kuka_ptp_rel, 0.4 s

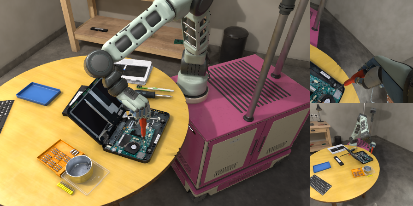R joints 126 -25 145 91 54 91 -125, 708 306 943, -5 10 -99, -67 73 11, 5, tips 14 33 104, 16 62 108, 5 40 54, -8 32 49, -18 32 45. Camera 917 862 1523, -32 -68 -66, -91 42 0

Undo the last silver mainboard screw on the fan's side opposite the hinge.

PTP_REL {A1 0.52, A2 -1.80, A3 0.74, A4 -2.88, A5 -2.25, A6 4.57, A7 -4.71}
GRIP(0.0)
